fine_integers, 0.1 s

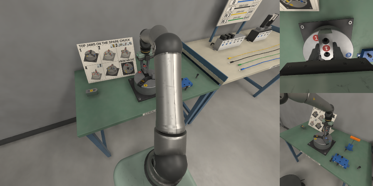R 651 -163 951, 0 0 -100, 1 -100 0, 35. Camera 5 123 1487, 60 -23 -77, -36 -93 0
65116,-16260,95071,-31381,-129,-15,3497

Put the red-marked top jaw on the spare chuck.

65079,-16354,94671,-31382,-124,-17,45
